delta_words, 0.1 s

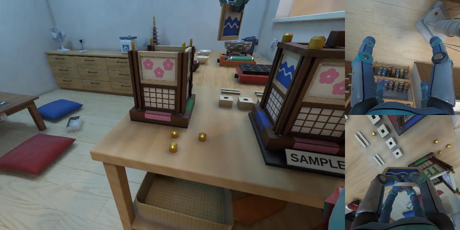R 149 -39 454, 0 100 0, -100 0 2, 11, tips 0 -12 122, 13 0 122, 0 12 122, -12 0 122. L -479 -103 -158, 0 100 0, 76 0 65, 126, tips 0 73 123, 73 0 123, 0 -73 123, -73 0 123. Base. Head -41 30. Camera 230, 0 50 87, 100 0 0

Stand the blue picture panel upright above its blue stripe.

R left 54 up 16 near 3 ccw 6 close 10t500518489i475499483m500475483r526499482 L right 0 B500500500
